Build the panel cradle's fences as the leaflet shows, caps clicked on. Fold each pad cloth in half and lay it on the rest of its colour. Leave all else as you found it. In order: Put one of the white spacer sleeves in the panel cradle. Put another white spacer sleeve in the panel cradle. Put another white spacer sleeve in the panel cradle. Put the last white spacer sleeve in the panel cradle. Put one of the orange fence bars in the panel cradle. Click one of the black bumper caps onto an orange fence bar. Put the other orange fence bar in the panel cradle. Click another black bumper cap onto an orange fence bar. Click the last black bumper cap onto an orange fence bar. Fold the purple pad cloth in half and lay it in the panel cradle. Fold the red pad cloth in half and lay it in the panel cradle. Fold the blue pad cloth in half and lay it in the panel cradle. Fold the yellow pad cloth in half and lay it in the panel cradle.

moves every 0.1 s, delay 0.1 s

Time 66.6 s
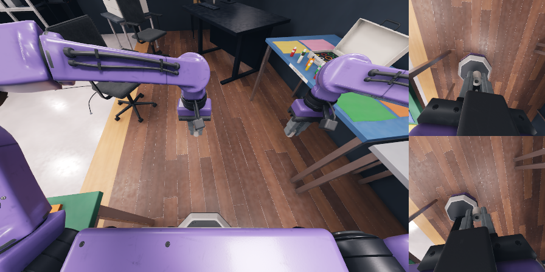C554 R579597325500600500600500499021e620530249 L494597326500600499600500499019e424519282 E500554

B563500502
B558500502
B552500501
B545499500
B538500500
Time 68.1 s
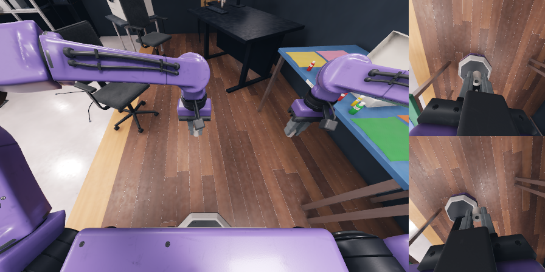C554 R579597325500600500600500499021e621530251 L494597326499600500600501499019e425519286 E500554

L499500500 B536501540
B541501546
B547502550
R499500502 L499501501500499500500 B551502557
B555503561
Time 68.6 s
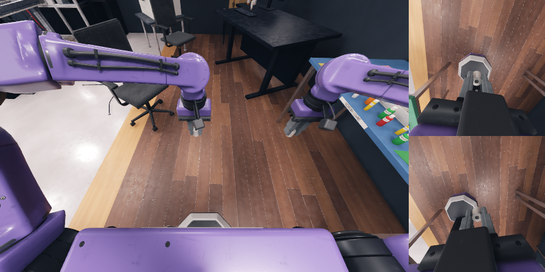C554 R579597326500600500600500499021e621530248 L494597326499600500600501499019e425519286 E500554

B559503565
B564504570
B567504573
B570505577
L498500501 B572505579
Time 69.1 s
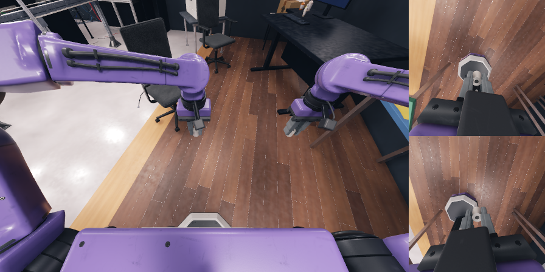C554 R579597325500600500600500499021e620530247 L494597326499600500600501500019e425519284 E500554

B574506582
R498499500 B576506583
B578506584
B579506584
B580507587
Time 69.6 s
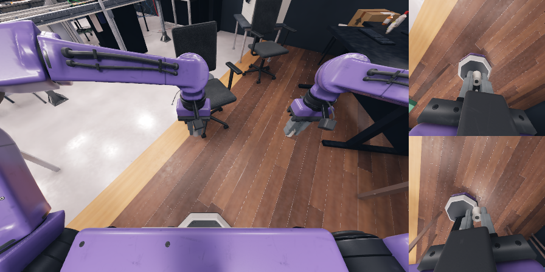C554 R579597326500600500600500499021e620530253 L494597326499600500600501500019e423519286 E500554

B580507587
B580507586
B579507584
B578507584
B576506581
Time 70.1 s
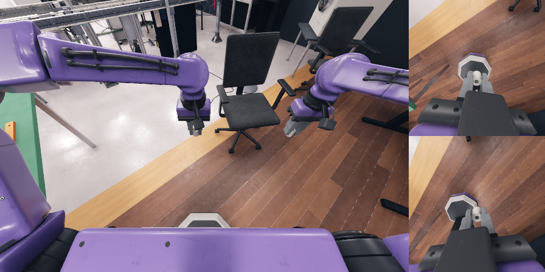C554 R579597325500600500600500499021e620530246 L494597326499600500600501500019e425519284 E500554

B574506578
B572506577
B570506575
B566505570
B563505566
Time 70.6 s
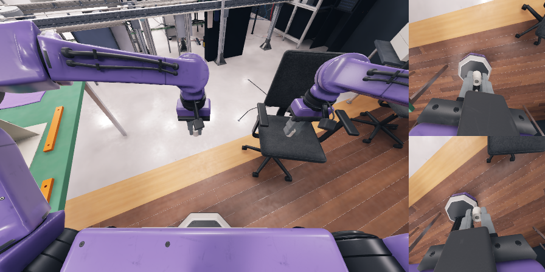C554 R579597325500600500600500499021e620530247 L494597326499600500600501500019e425519284 E500554

B559504563
B555504558
B550503552
L500499499 B546503548
R500499498 B541503542
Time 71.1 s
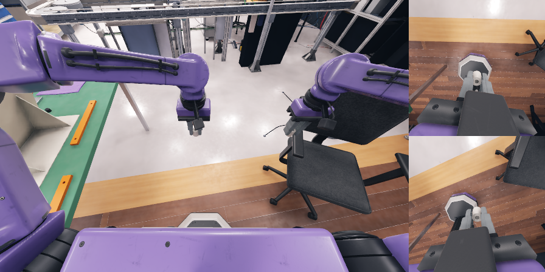C555 R579597325500600500600500499021e620530248 L494597326500600500600500500019e425519284 E500554

L501499499 B536502536
B530502528
R501500498 B525501521
B519501516
L501499498 B513501511
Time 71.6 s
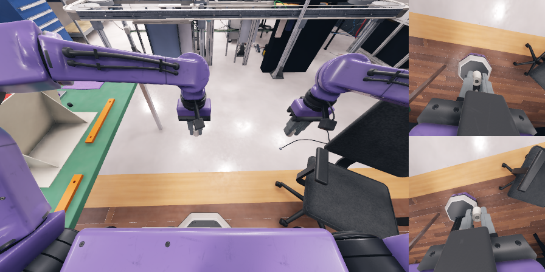C554 R579597325500600500600500499021e620530251 L494597326500600500600500500019e425519285 E500554

R501499498 B508501507
hold
B503501501
L500500499500501500500 B507501502
B513501503
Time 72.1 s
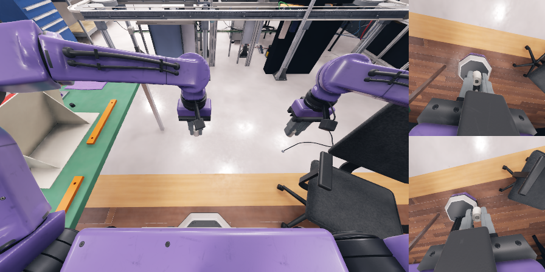C554 R579597325500600500600500499021e620530253 L494597326499600500600501500019e424519286 E500554

B518501500
B522501496
B526501494
B531500493
B536500491
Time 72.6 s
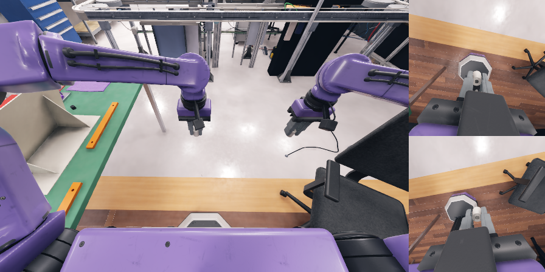C554 R579597325500600500600500499021e620530251 L494597326500600500600500499019e424519285 E500554

B540500491
B544499491
L500500501 B548499491
B552499492
B555499495
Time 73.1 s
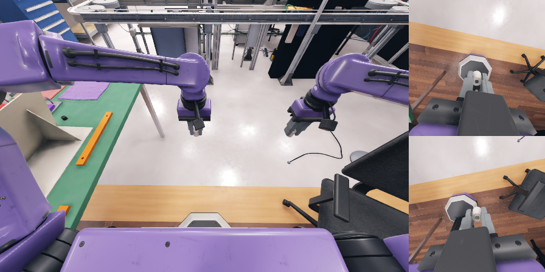C554 R579597325500600500600500499021e620530250 L494597326500600500600500499019e424519284 E500554

B559498495
B562498496
B565498498
B568498501
B571498501
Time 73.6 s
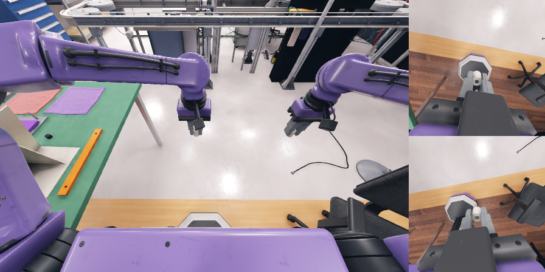C554 R579597325500600500600500499021e620530250 L494597326500600500600500499019e424519283 E500554

B573499503
B574499504
B576499504
B578499503
B579499505
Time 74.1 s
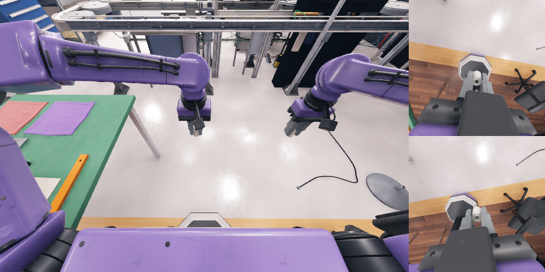C554 R579597325500600500600500499021e620530249 L494597326500600500600500499019e424519282 E500554

B580500505
B581500505
B581500504
B581499502
B581500502
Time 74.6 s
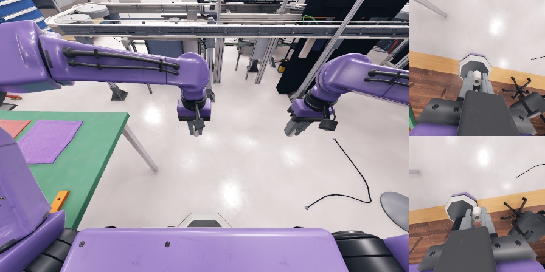C554 R579597325500600500600500499021e620530249 L494597326500600500600500499019e424519282 E500554

B580500503
B579500504
B578500502
B577500502
B576500502
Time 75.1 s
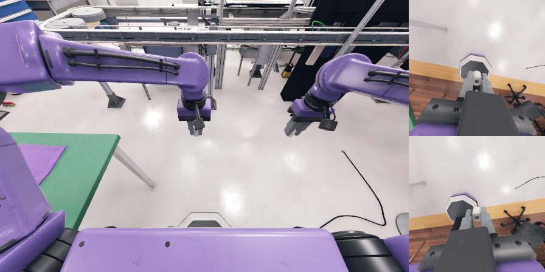C554 R579597325500600500600500499021e620530249 L494597326500600500600500499019e424519282 E500554

B574500502
B571500503
B568500502
B566500502
B564500502
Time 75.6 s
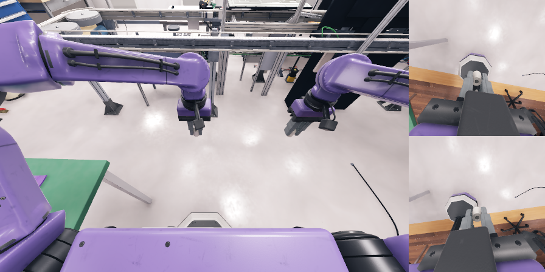C554 R579597325500600500600500499021e620530252 L494597326500600499600500499019e424519286 E500554

B560500502
B557500501
B553500501
B550500501
B545500501
